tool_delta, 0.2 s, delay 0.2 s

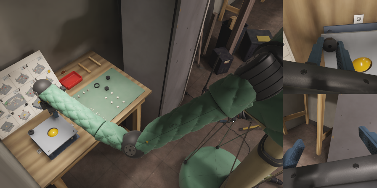R 548 1290 892, -98 14 17, 11 -34 93, 110. L -432 1042 696, 1 100 1, 53 0 -85, 26. Base. Camera 1983, 2 78 63, 100 -3 0

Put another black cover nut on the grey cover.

R500500500 L499500500499500597474 B500500500
